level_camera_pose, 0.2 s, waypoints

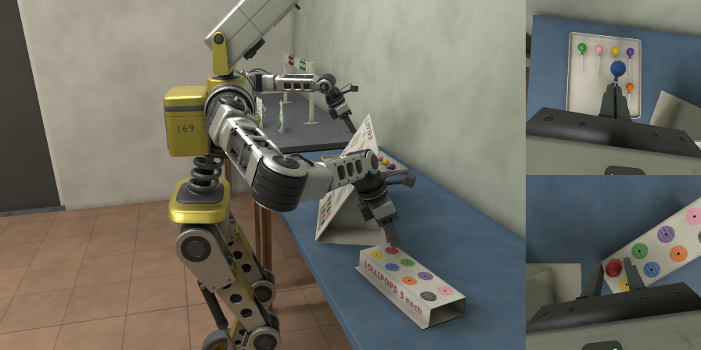R 300 524 911, 42 91 1, 3 0 -100, 36. L 336 454 1614, 51 86 -1, 3 -3 -100, 2. Base. Camera 610, -1 36 93, 100 2 0
R575631478542591501503500400036 L584613653551586499503497400002 B500500500

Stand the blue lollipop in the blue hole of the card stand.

R575630478542591501503500400042 L589602643556582490490494401000
